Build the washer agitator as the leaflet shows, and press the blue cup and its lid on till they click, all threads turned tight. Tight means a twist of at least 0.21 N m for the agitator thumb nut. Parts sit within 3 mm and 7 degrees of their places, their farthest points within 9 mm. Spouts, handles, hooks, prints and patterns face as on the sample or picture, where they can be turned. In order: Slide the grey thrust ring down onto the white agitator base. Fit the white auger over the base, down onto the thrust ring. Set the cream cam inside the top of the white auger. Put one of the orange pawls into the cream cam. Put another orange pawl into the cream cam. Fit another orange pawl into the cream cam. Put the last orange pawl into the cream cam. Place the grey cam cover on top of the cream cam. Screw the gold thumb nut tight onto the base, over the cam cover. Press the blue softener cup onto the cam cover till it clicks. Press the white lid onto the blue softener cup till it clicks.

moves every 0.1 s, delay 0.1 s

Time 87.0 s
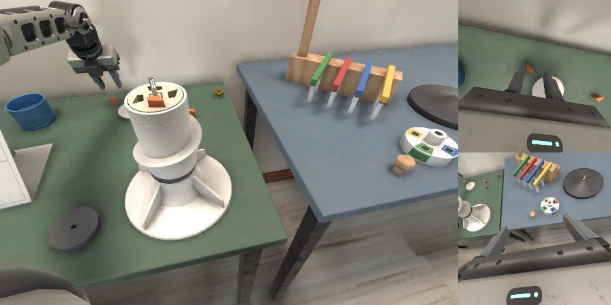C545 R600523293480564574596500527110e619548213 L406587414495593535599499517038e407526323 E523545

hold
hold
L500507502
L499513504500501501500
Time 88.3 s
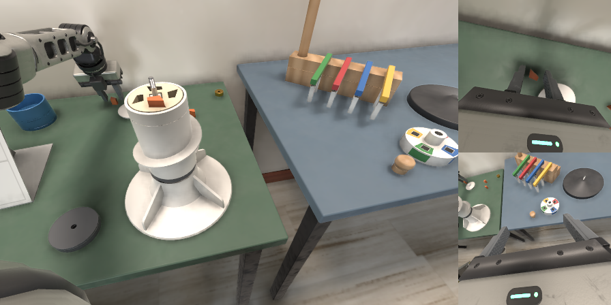C545 R600523293480564574596500527110e619548213 L405597415494594534599500517038e414533326 E523545

hold
L500500500
hold
hold
hold
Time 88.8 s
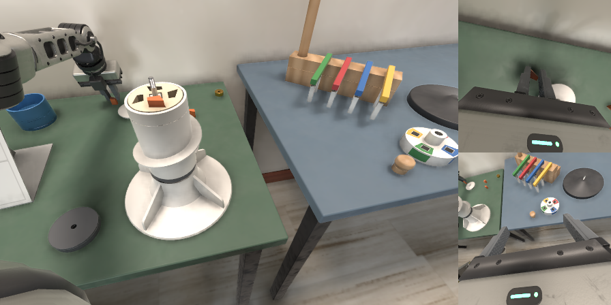C545 R600523293480565574596500527110e619548213 L404597415494594534599500517018e414533326 E523545

L501490500500501500500
L503479498500503500500
L510470491500507500500
L518464485500510500500e473475482
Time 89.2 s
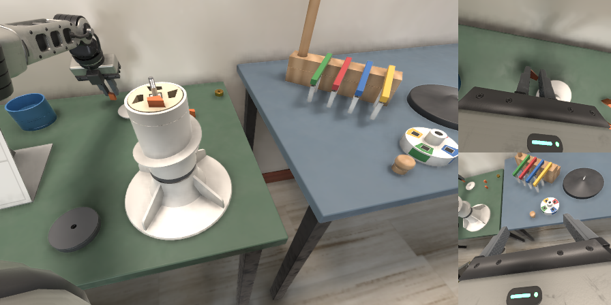C545 R600523293480565574596500527110e619548213 L406591414495594534599500513018e412531325 E523545

L524459478499513500500e473476480
L528458474499515499500e475481479
L531458471499515499500
L533459469499516500500
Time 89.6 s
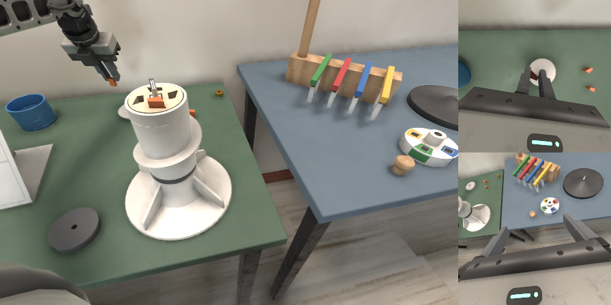C545 R600524293480564574596500527110e619548213 L416574404502594534600500493018e399521317 E523545

L534460469500516500500
L534462467500516500500
L534464465499516500500
L535466464499516500500
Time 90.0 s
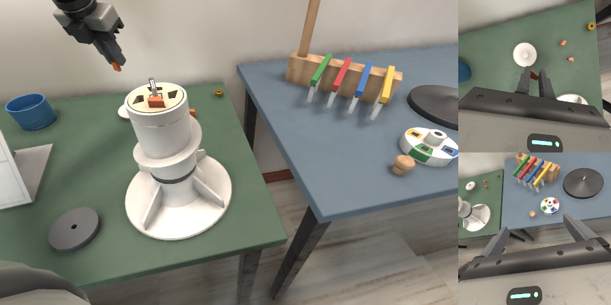C545 R600524293480565574596500527110e619548213 L431556390510594533595501470018e392518310 E523545

L536468463499515500500
L537470461499515499500
L537473459499516499500
L537476457499516500500e502490499
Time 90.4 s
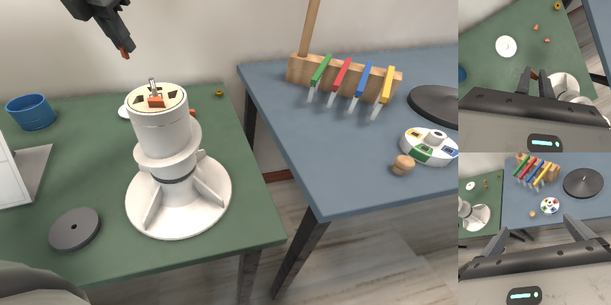C545 R600524293480565574596500527110e619548213 L446542373518594530586500449018e391516307 E523545

L538481455499516500500e503490500
L538485453499516500500e503490500
L537491452499516499500
L536497451499516499500
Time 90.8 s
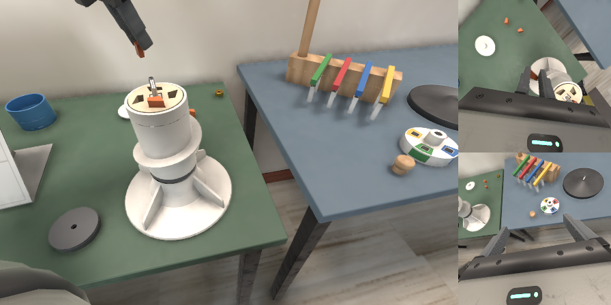C545 R600524293480565574596500527110e619548213 L462534353524594525571501430018e391512306 E523545

L532501455499515500500
L527504461499512500500
L520505470499509500500
L513504479499507499500
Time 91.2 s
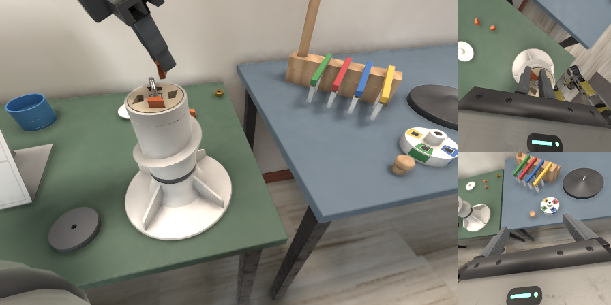C545 R600524293480565574596500527110e619548213 L474535334528594520556501417018e393509308 E523545

L507502489
L502501497499501500500
hold
hold
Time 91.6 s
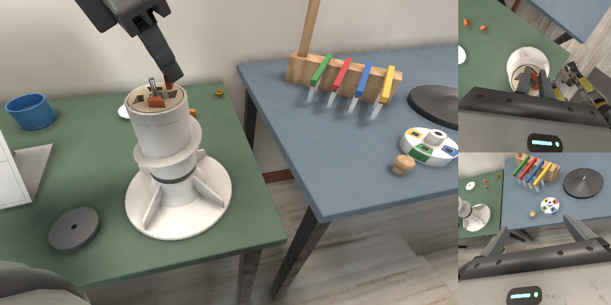C545 R600524293480564574596500527110e619548213 L477536330529594518552500415018e394509308 E523545

L501504500500501500500
L501509499
L501509500
L500507500
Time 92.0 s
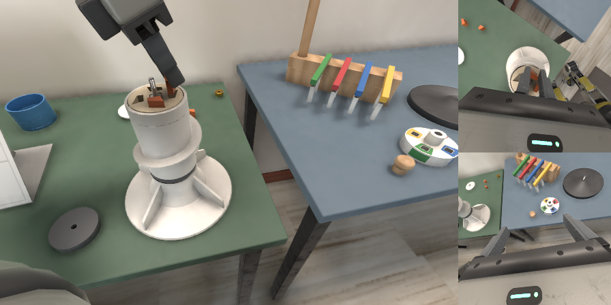C545 R600524293480565574596500527110e619548213 L477538330529594517551500414018e394509308 E523545

L500507500
L500507500e498500498
L500506500
L500505500
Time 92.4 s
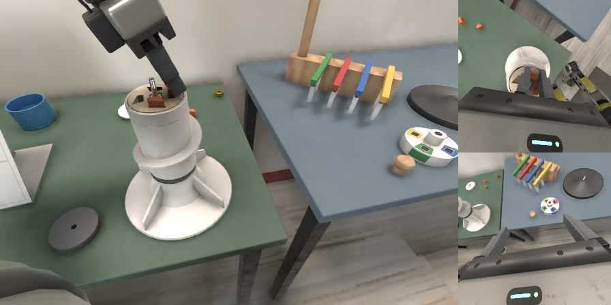C545 R600524293480564574596500527110e619548213 L477541330529594517551500414018e393510308 E523545

L500504500
hold
hold
L500500500500500500500
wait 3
L500500500500500500510
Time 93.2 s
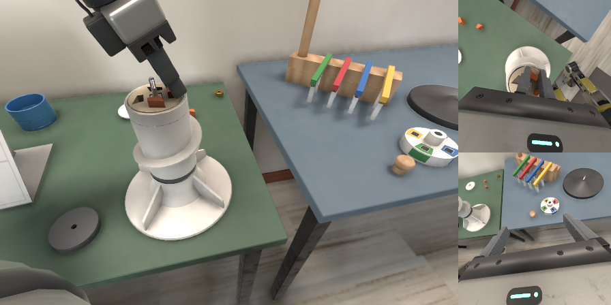C545 R600524293480564574596500527110e619548213 L477542330529594518551500414018e393510308 E523545

L500500500500500500507
hold
hold
L500497500
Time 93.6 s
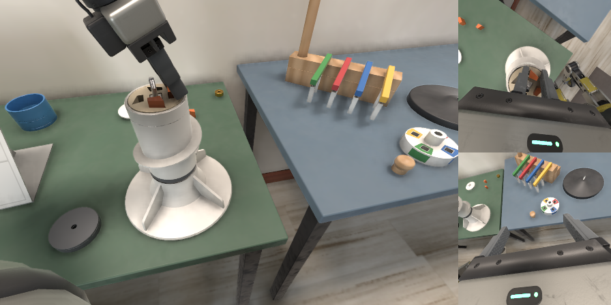C545 R600524293480564574596500527110e619548213 L477542330529594518551500414025e393510308 E523545

L500489500
L500482501
L499480504499499501500
L498485511499495501500
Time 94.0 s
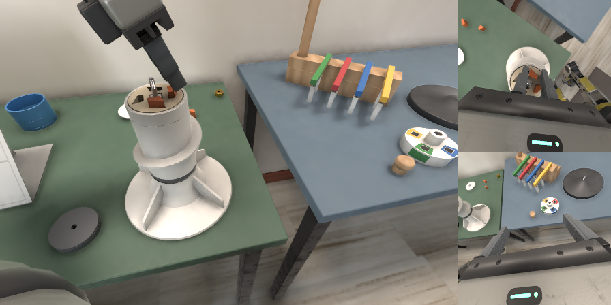C545 R600524293480564574596500527110e619548213 L477538330530594518551500414025e394509308 E523545

L498495524499490502500
L496505538498485503503
L495513550496481504500
L494518555495478505500e519494514
